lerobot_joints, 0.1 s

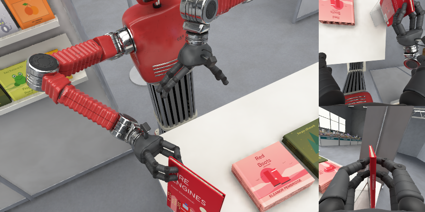R joints -50 129 34 109 145 35 44, 681 -248 224, 93 36 2, 35 -91 24, 4, tips 18 -9 145, 18 11 146, -18 10 145, -18 -10 145. L joints 128 4 -95 68 -60 84 -24, 508 -99 303, 20 -24 -95, -3 -97 24, 126, tips 18 101 127, 18 -102 128, -18 -101 129, -18 102 129. Torso joints 566. Camera 972 -319 842, -64 15 -75, 40 90 -16
{"right_j1.pos": -49.7, "right_j2.pos": 129.1, "right_j3.pos": 34.3, "right_j4.pos": 108.8, "right_j5.pos": 144.6, "right_j6.pos": 35.2, "right_j7.pos": 43.6, "right_grip.pos": 3, "right_thumb_x.pos": 18.0, "right_thumb_y.pos": -8.8, "right_thumb_z.pos": 145.3, "right_index_x.pos": 18.4, "right_index_y.pos": 11.1, "right_index_z.pos": 145.6, "right_middle_x.pos": -18.4, "right_middle_y.pos": 10.3, "right_middle_z.pos": 145.3, "right_ring_x.pos": -18.4, "right_ring_y.pos": -9.5, "right_ring_z.pos": 144.8, "left_j1.pos": 127.7, "left_j2.pos": 4.2, "left_j3.pos": -94.9, "left_j4.pos": 68.4, "left_j5.pos": -59.7, "left_j6.pos": 83.8, "left_j7.pos": -24.5, "left_grip.pos": 100, "left_thumb_x.pos": 18.4, "left_thumb_y.pos": 100.7, "left_thumb_z.pos": 127.4, "left_index_x.pos": 18.4, "left_index_y.pos": -102.5, "left_index_z.pos": 128.4, "left_middle_x.pos": -18.4, "left_middle_y.pos": -101.1, "left_middle_z.pos": 129.4, "left_ring_x.pos": -18.4, "left_ring_y.pos": 102.1, "left_ring_z.pos": 128.6, "t1.pos": 566.0}

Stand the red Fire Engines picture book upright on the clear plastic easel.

{"right_j1.pos": -50.3, "right_j2.pos": 129.1, "right_j3.pos": 34.2, "right_j4.pos": 108.9, "right_j5.pos": 143.7, "right_j6.pos": 35.9, "right_j7.pos": 43.4, "right_grip.pos": 0, "right_thumb_x.pos": 17.7, "right_thumb_y.pos": 20.7, "right_thumb_z.pos": 126.9, "right_index_x.pos": 18.4, "right_index_y.pos": -33.6, "right_index_z.pos": 108.7, "right_middle_x.pos": -18.4, "right_middle_y.pos": -33.2, "right_middle_z.pos": 112.2, "right_ring_x.pos": -18.4, "right_ring_y.pos": 31.5, "right_ring_z.pos": 115.7, "left_j1.pos": 127.7, "left_j2.pos": 4.3, "left_j3.pos": -94.9, "left_j4.pos": 68.5, "left_j5.pos": -59.6, "left_j6.pos": 83.8, "left_j7.pos": -24.4, "left_grip.pos": 100, "left_thumb_x.pos": 18.4, "left_thumb_y.pos": 100.9, "left_thumb_z.pos": 127.2, "left_index_x.pos": 18.4, "left_index_y.pos": -102.6, "left_index_z.pos": 128.3, "left_middle_x.pos": -18.4, "left_middle_y.pos": -101.9, "left_middle_z.pos": 128.2, "left_ring_x.pos": -18.4, "left_ring_y.pos": 102.4, "left_ring_z.pos": 128.5, "t1.pos": 566.1}
